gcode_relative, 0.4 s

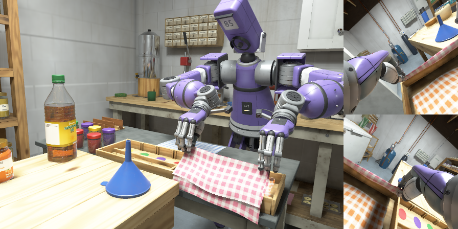R 678 20 100, 39 2 -92, 92 4 39, 0, tips 16 40 123, 22 54 125, 4 53 124, -12 48 122. L 676 240 100, 39 0 -92, -92 2 -39, 0, tips 14 -41 125, 21 -53 126, 4 -56 123, -13 -49 122. Base. Camera 1295 364 333, -82 -54 -18, -55 83 3

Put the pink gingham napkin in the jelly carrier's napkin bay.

T1 G91 G1 X-26.6 Y-0.6 Z-15.4 A0.0 B1.0 C0.0 S0.5
T2 G91 G1 X-24.9 Y-0.6 Z-15.9 A-0.2 B1.6 C-0.5 S0.0
